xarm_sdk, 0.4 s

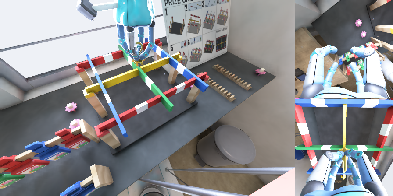R 401 -90 950, -1 2 -100, 84 -55 -2, 9, tips 0 -8 122, 11 0 123, 0 15 123, -11 0 123. L 386 284 1016, 0 0 -100, 45 -89 -1, 49, tips 0 31 123, 31 0 123, 0 -31 123, -31 0 123. Base. Head -20 54. Camera 145 -25 1110, 55 -20 -81, -34 -94 0
right.set_servo_cartesian([400.6, -90.2, 949.6, -178.9, -0.5, 56.8])
right.set_gripper_position(63)
right.move_thumb(0.0, -8.2, 122.5)
right.move_index(11.1, 0.0, 122.8)
right.move_middle(0.0, 14.6, 122.7)
right.move_ring(-10.7, 0.0, 123.0)
left.set_servo_cartesian([385.9, 284.3, 1015.7, -179.7, 0.0, 26.6])
left.set_gripper_position(327)
left.move_thumb(0.0, 31.0, 123.0)
left.move_index(30.7, 0.0, 123.0)
left.move_middle(0.0, -30.9, 123.2)
left.move_ring(-30.6, 0.0, 123.2)
base.move(0.0, 0.0, 0.0)
head.move(-20.1, 53.9)

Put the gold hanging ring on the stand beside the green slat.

right.set_servo_cartesian([399.2, -90.5, 938.9, -179.0, 0.4, 56.8])
right.set_gripper_position(0)
right.move_thumb(0.0, 5.9, 114.1)
right.move_index(-11.9, 3.0, 107.8)
right.move_middle(0.0, -10.4, 106.7)
right.move_ring(12.3, 3.0, 107.0)
left.set_gripper_position(325)
left.move_thumb(0.0, 30.5, 123.0)
left.move_index(30.9, 0.0, 122.9)
left.move_middle(0.0, -31.0, 123.2)
left.move_ring(-30.7, 0.0, 123.2)
